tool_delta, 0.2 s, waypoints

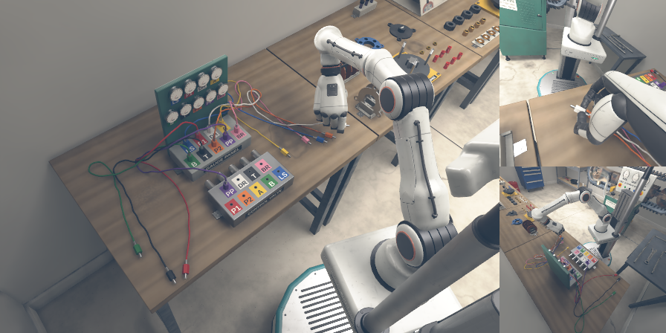R 364 1019 898, 25 97 -1, -11 2 -99, 1, tips 25 50 154, 26 80 157, 9 64 89, -15 60 79, -31 60 72. Base. Camera 1059, 4 82 57, 100 -5 0

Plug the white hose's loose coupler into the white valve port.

R460540474502475504499t504521489i503481488m500500500r500500500l501500500 B500500500
